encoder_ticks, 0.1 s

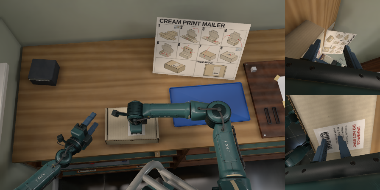R joints 85 6 -97 87 -95 82 -5, 421 53 91, 0 0 -100, 100 -6 0, 28. L joints 12 81 -44 126 -36 -10 22, 450 231 143, 78 -55 -29, 33 -3 94, 60. Torso joints 394. Base. Camera 63 62 1298, 39 -4 -92, -10 -100 0
3016,2111,946,3037,971,2984,1996,28,2186,2966,1548,3484,1636,1934,2295,60,394,0,0,2048

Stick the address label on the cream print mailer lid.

3014,2111,945,3035,970,2983,1994,28,2169,2965,1599,3443,1618,2007,2337,60,394,0,0,2048
